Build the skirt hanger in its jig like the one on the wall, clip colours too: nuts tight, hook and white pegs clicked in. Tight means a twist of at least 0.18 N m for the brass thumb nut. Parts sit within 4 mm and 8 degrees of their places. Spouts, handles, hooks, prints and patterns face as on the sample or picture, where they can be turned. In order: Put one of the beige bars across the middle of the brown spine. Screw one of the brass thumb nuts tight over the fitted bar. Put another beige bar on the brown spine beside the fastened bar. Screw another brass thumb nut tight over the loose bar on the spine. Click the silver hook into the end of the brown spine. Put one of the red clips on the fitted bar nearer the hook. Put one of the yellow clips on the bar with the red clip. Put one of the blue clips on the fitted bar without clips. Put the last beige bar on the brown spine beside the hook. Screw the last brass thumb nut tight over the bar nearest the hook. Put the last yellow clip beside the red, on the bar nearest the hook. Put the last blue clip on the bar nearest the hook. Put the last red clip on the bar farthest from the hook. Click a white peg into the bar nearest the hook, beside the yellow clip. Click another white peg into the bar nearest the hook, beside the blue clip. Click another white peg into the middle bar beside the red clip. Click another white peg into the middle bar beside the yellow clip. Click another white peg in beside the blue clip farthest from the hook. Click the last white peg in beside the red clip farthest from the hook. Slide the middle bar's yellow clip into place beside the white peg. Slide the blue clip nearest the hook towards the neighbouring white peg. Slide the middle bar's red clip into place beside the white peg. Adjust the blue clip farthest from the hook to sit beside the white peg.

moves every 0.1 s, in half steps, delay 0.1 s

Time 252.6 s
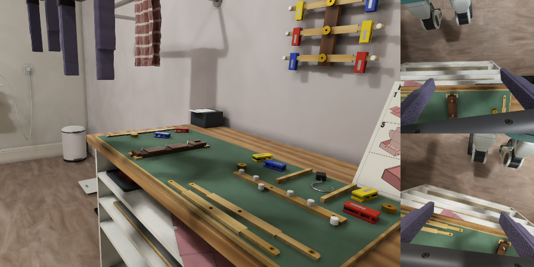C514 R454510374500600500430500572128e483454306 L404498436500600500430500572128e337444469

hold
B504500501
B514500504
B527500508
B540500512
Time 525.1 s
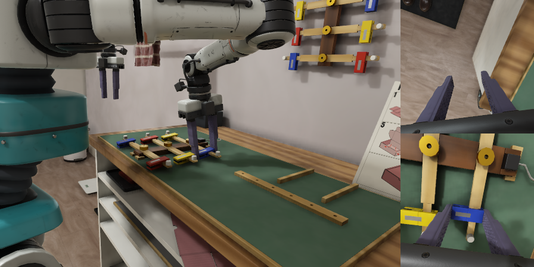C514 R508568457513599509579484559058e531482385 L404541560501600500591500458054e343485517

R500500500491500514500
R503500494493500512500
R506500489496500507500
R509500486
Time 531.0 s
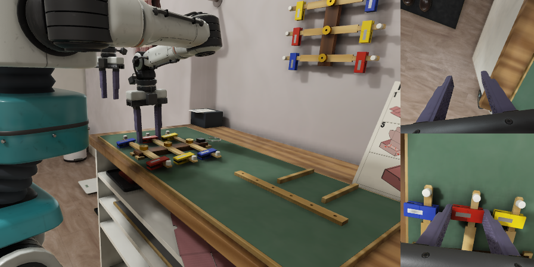C514 R459568488504600503581495558058e502485428 L404541560501600500591500458054e343485517

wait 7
R500500500500500500513
hold
hold
hold
hold
hold
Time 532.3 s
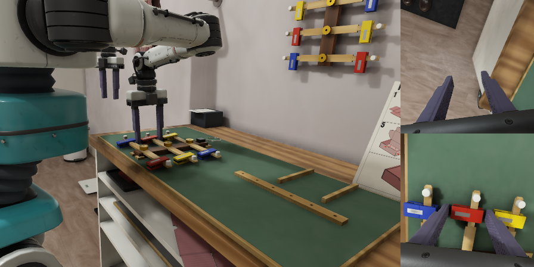C514 R460568488504600503581495558071e502485428 L404541560500600500591500458054e343485517

R497486497
R492460494
R472448479503500497500
R439458453506498492500e487454504
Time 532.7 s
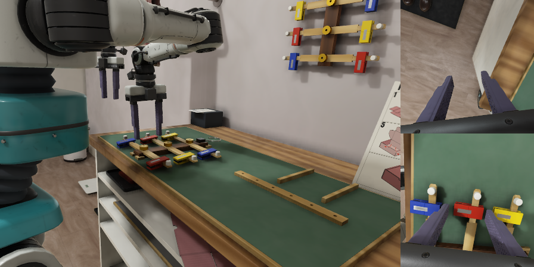C514 R458562487505600504581494558071e502483428 L404542561500600500591500458054e343485517

R428478441506498489500e481464509
R438496448505498490500e475482515
R459504467
R482506484501500499500
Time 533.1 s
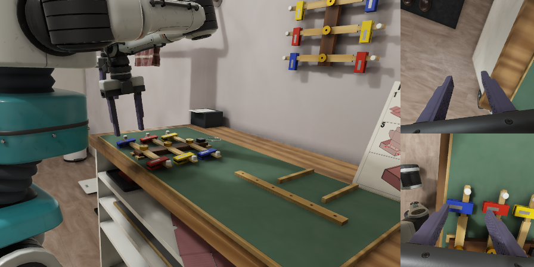C514 R444559476511599508579486559071e499476430 L404541560501600500591499458054e343484517

R496502496500500500500
hold
hold
R500520500
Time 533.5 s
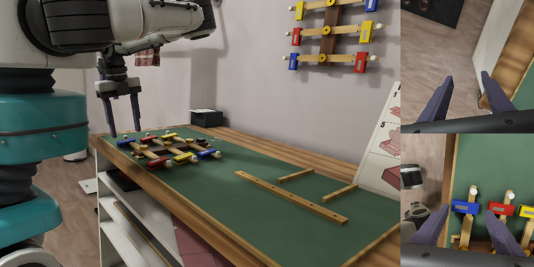C514 R443559475512599509579485559071e498476430 L404541560500600500591500458054e343485517

R501540501
R500544503
R500538500
R500522500
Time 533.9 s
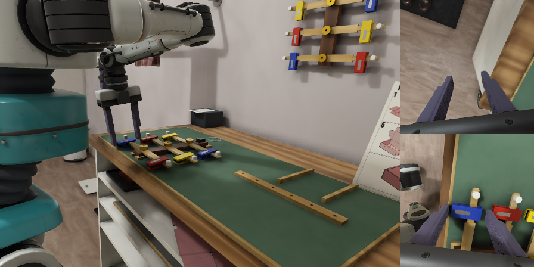C514 R443567475512599508579486559071e497479431 L404542561500600500591500458054e343485517

hold
hold
hold
hold
R500500500500500500484
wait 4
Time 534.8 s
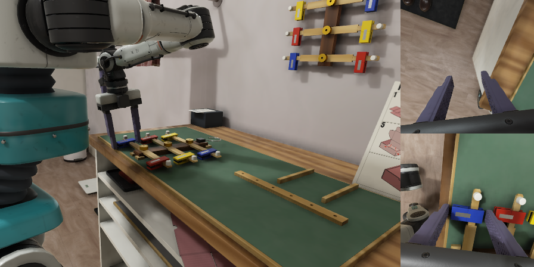C514 R443569475512599508579486559068e497481431 L404541560500600500591500458054e343485517

hold
hold
R500498500497500506500
R497498500493500512500
R497498503491500511500
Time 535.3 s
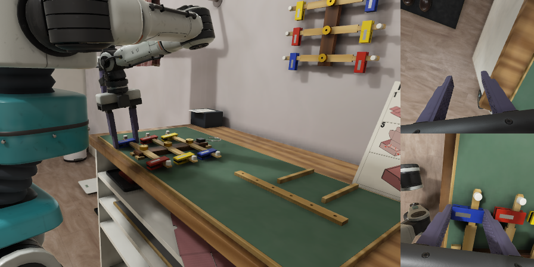C514 R443568475510599507580488559058e498481431 L403542560501600500591500458054e343485517

R497498506494500505500
R496500504497500503500
hold
hold
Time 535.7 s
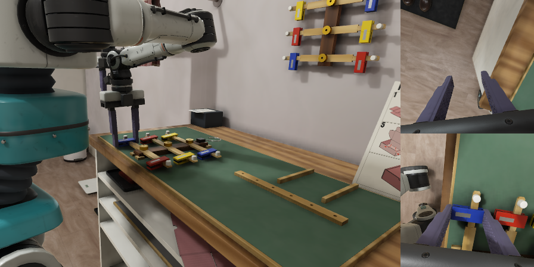C514 R443568476504600503580495560058e499483431 L404542560501600500591500458054e343485517

R500500500500500500508
hold
hold
hold
hold
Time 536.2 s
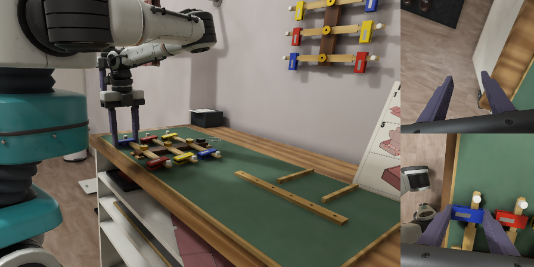C514 R442568476504600502580495560066e499483431 L404541560500600500591500458054e343485517

hold
R500496500
R501474499500502500500
R509448497500506500500
R527424491500518500500
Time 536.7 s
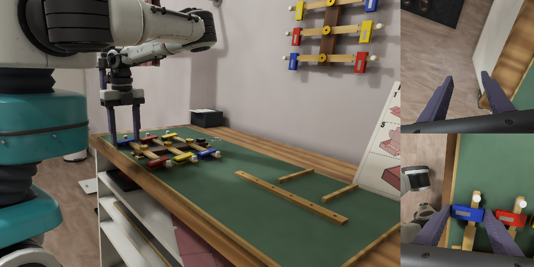C514 R443566475504600502581495559066e499482430 L404542561500600500591500458054e343485517

R550412480500532500500
R575428471499550501500
R590450465499562501500
R599466462500568503500
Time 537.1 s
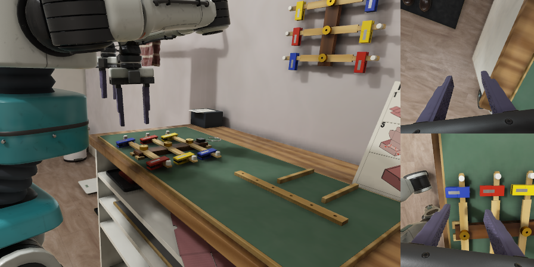C514 R453549472504600502592495538066e507473422 L403541560501600500591499458054e343485517

R600472461500568503500
R600474461499568501500e548482422
R599474462499568501500e541480421
R599476462499568501500
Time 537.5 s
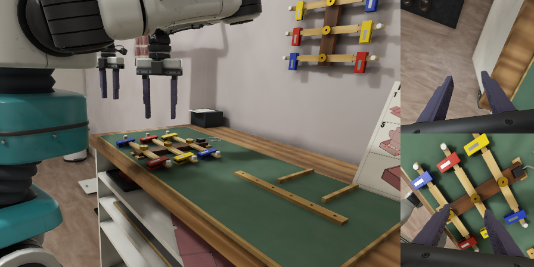C514 R475542463502600500599498486066e521469405 L404541560501600500591499458054e343485517

R599476462499568501500
R599476462499566501500
R595476466500564500500
R576480473500552500500
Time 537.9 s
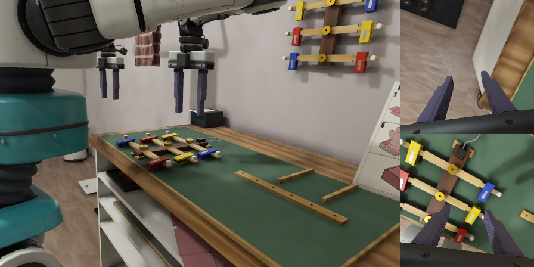C514 R497537455500600500579500439066e528467387 L404542560501600500591499458054e343485517

R554486479500536500500
R529492490500520500500
R509498497
hold
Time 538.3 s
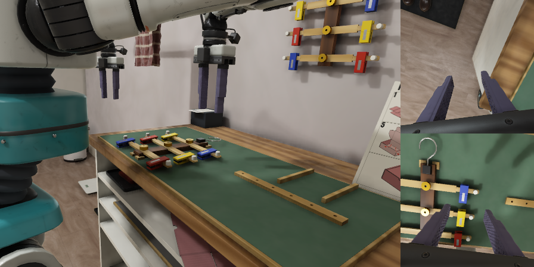C514 R510533451499600500557501418066e530468378 L404541560501600500591500458054e343485517

hold
R500500500
hold
hold
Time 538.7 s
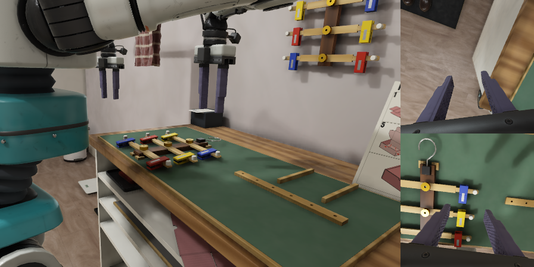C514 R510533451499600500557500418066e530468378 L404541560500600500591500458054e343485517

hold
hold
hold
hold
